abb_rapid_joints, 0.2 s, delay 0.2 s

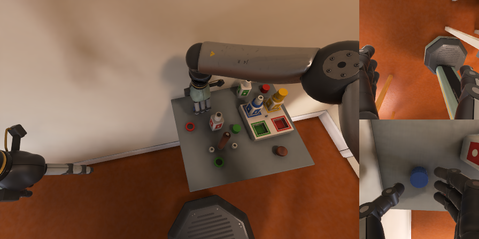R joints 100 1 -128 60 -60 27 -34, 645 -54 58, 0 1 -100, -99 -11 0, 46, tips 0 -33 145, 23 31 147, 0 31 147, -23 31 147. L joints -10 132 15 123 -65 34 -130, 411 381 278, 0 0 -100, 0 -100 0, 126, tips 0 76 145, 23 -74 147, 0 -74 147, -23 -74 147. Torso joints 692. Base. Camera 295 65 707, 41 -4 -91, -22 -97 -6
T_ROB_R: MoveAbsJ [100.1,1.0,-127.9,59.7,-60.5,27.0,-33.6], vmax, fine, tool0;
T_ROB_R: g_MoveTo 46.4;
T_ROB_R: Set_thumb [0.0,-32.7,144.8];
T_ROB_R: Set_index [23.0,31.1,146.7];
T_ROB_R: Set_middle [0.0,31.4,146.8];
T_ROB_R: Set_ring [-23.0,30.9,146.9];
T_ROB_L: MoveAbsJ [-9.7,131.8,14.7,123.5,-65.5,34.0,-129.6], vmax, fine, tool0;
T_ROB_L: g_MoveTo 126.1;
T_ROB_L: Set_thumb [0.0,75.7,144.9];
T_ROB_L: Set_index [23.0,-74.1,146.5];
T_ROB_L: Set_middle [0.0,-74.1,146.5];
T_ROB_L: Set_ring [-23.0,-74.1,146.5];
Set_torso [691.6];
Set_base [0.0,0.0,0.0];

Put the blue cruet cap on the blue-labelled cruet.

T_ROB_R: MoveAbsJ [98.8,0.6,-128.4,58.5,-59.7,26.6,-33.7], vmax, fine, tool0;
T_ROB_R: g_MoveTo 46.3;
T_ROB_R: Set_thumb [0.0,-32.3,144.6];
T_ROB_R: Set_index [23.0,30.3,146.7];
T_ROB_R: Set_middle [0.0,30.5,146.8];
T_ROB_R: Set_ring [-23.0,30.1,146.9];
T_ROB_L: MoveAbsJ [-9.8,131.8,14.7,123.4,-65.4,34.0,-129.7], vmax, fine, tool0;
Set_base [0.0,-0.1,0.0];
